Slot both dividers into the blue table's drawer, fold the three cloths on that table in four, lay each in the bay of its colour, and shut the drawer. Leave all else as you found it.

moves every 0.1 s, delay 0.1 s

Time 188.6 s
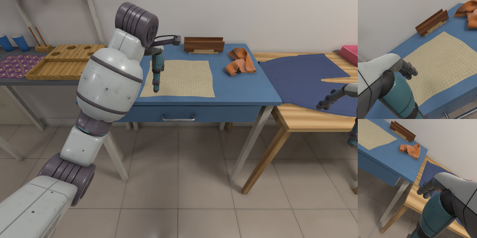C546 R619596338498600501504499600119t521486652i533629654m509630655e666502214 L481594399500600500499500400119t521514652i533371654m509370654e425614305 E500546

R505499505502502502500e505518495
R504500506502502502500e506521495
R504499508502502502500e506523497
R503500509502501502500e506526498
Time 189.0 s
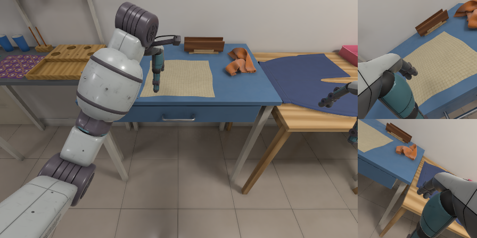C546 R621595340496600504507496600119t521486652i533629654m509630655e668509212 L481594399500600500499500400119t521514652i533371654m509370654e425614305 E500546

R502500509501501502500e505525501
R500500510501501503500e505526501
R498499512502501503500e504527504
R497499513502501502500e504527505
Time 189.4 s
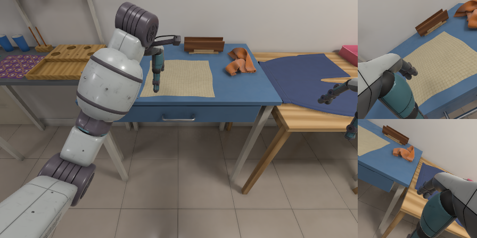C546 R622595344492600506509495599119t521486652i533629654m509630655e670519212 L481594399500600500499500400119t521514652i533371654m509370654e425614305 E500546

R495499514502500502500e503528508
R492499515502500503500e502528511
R490498517502499503500e502528514
R488498518501498502500
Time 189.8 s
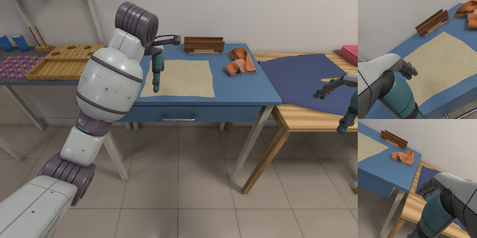C546 R620594350488599509510492599119t521486652i533629654m509630655e671531215 L481594399500600500499500400119t521514652i533371654m509370654e425614305 E500546

R485496519501498502500
R483496520501498502500
R481494520502497501500e498521522
R479492521502497501500e496517526
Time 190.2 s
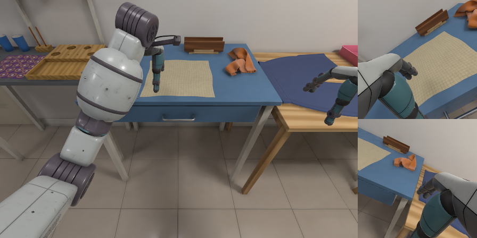C546 R614593357485598510508491599119t521486652i533629654m509630655e671542223 L481594399500600500499500400119t521514652i533371654m509370654e425614305 E500546

R478489522502496500500e495515528
R476489522502496500500e494514529
R475488521502496500500e493512529
R474487520502495499500e492508531
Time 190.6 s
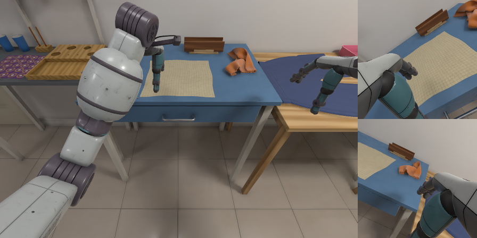C546 R604589367483598512502488599119t521486652i533629654m509630655e669550237 L481594399500600500499500400119t521514652i533371654m509370654e425614305 E500546

R474485520501495499500e491506532
R474483519502495499500e491502530
R474482518502495498500e490501530
R474483517502495497500e489499531
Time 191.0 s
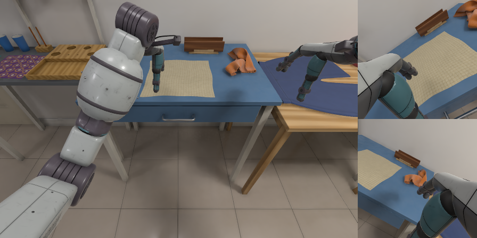C546 R594583376484598512495486599119t521486652i533629654m509630655e665552250 L481594399500600500499500400119t521514652i533371654m509370654e425614305 E500546

R474481516502496497500e489496530
R475482515502496497500e490493527
R476481514502496497500e490493525
R477481512501496497500e489493525
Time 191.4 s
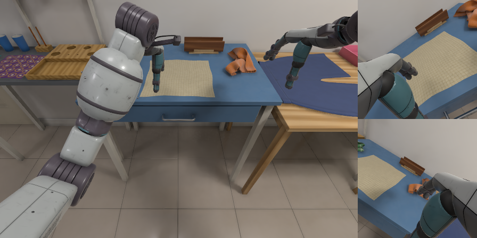C546 R585577382487598514489485598119t521486652i533629654m509630655e662550259 L481594399500600500499500400119t521514652i533371654m509370654e425614305 E500546

R478482510501496497500e490492522
R480483509502496497500e490491520
R482483509502497497500e491490518
R484484508502497497500e491490517
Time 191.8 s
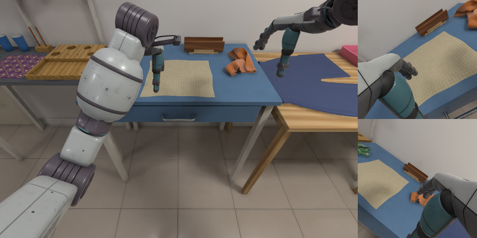C546 R576570386490598514482484597119t521486652i533629654m509630655e658547268 L481594399500600500499500400119t521514652i533371654m509370654e425614305 E500546

R485486506501497497500e492491515
R487488505501498497500e494492511
R489489504501498498500e494492510
R491491503501498498500e496493507
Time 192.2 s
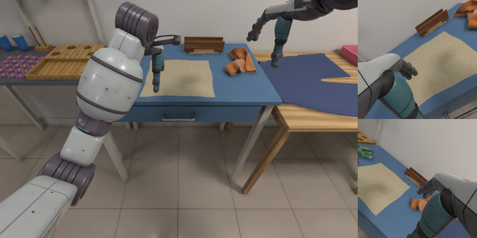C546 R570564389494599516478483596119t521486652i533629654m509630655e654543275 L481594399500600500499500400119t521514652i533371654m509370654e425614305 E500546

R494493502
R495495502
R497497502500500499500
hold
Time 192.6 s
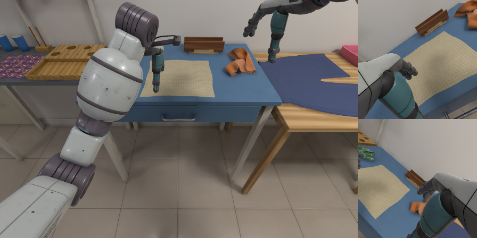C546 R567561391495599516476483596119t521486652i533629654m509630655e653541277 L481594399500600500499500400119t521514652i533371654m509370654e425614305 E500546

hold
hold
R495509496499504500500t500502501i501495501m500497500 L503509491507500500500t500498501i501505501m500503500
R490519493498509500500t500506501i501491501m500494500 L506519482515500500500t500494501i501509501m500506500
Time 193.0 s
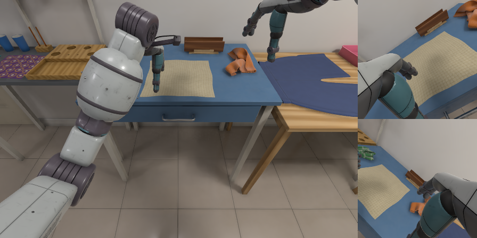C546 R567560391496599516476483596119t521486652i533629654m509630655e652541278 L481594399500600500499500400119t521514652i533371654m509370654e425614305 E500546

R484527491496513500500t500509501i500489500m500491500 L508526475519500500500t500491501i500511500m500509500
R483526490496514500500t500511501i500490500m500490500e491505512 L508525475520500500500t500489501i500510500m500510500
R484526491496513499500t500511501i500490500m500489500e491503513 L509527475520500500500t500489501i500510500m500511500
R487523492497511499500i500490500m500489500 L509527475520500500500i500510500m500511500
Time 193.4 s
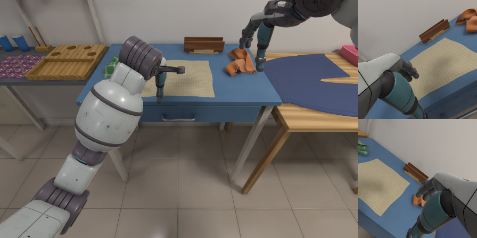C546 R562570388498599512491488599104t521495653i534616654m509621654e650543282 L483602391500597524499524403104t521505653i534384654m509379654e419628290 E500546

R492515495498507499500i500490500m500489500 L509528474520501500500i500510500m500511500
Rt500501498i500490500m500490500 L509526475521501500500t500499498i500510500m500510500
Rt500505499i500490500m500490500 L509527475521500500500t500496499i500511500m500510500
Rt500508500i500489500m500490500 L509528475521500500500t500492499i500511500m500511500e490522440
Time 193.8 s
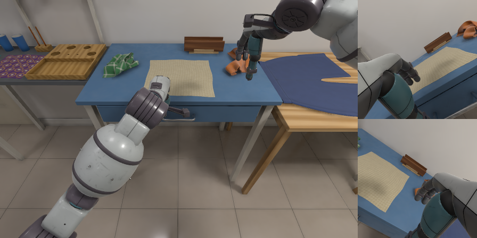C546 R559576385500600510502490600082t522503654i534603655m509606654e648544285 L487612382501587550499550413082t522497654i534397655m509394654e412640268 E500546

Rt500510500i500489500m500489500 L509528475520501500500t500490500i500511500m500511500
Rt500510500i500489500m500489500 L509529476520501500500t500489500i500505500m500511500
Rt500510500i500489500m500489500 L510530479521500500500t500489500i500504500m500505500
Rt500510500i500495500m500490500 L513532483521500500500t500489500m500504500e517517444
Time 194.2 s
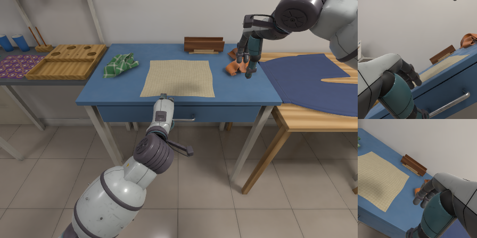C546 R559576385500600510502490600057t522514654i534589655m509593655e648544285 L490623374501570572499572430057t522486653i534410655m509408654e410649244 E500546

Rt500511500i500497500m500495500 L517532496516501500500t500495500i500501500m500501500
Rt500511500m500496500 L520531510511501500500t500494499i500505499m500506499
R500501501t500503500m500499500 L518525521506500500500t499500500i500501500m500501500
Rt500507499i500495499m500495499 L515520525t500497500
